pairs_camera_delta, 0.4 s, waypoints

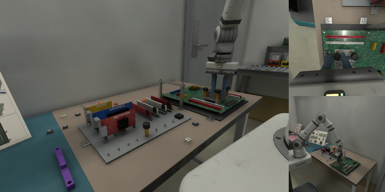R 319 -24 632, 3 95 31, -71 -20 68, 30. Base. Camera 268, -3 -95 -32

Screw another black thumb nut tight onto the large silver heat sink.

position x=+0 y=+0 z=+0 rotation rx=-0.7 ry=-23.2 rz=-7.8 grip=-30 | base forward=+1 left=+0 turn_left=+0.0
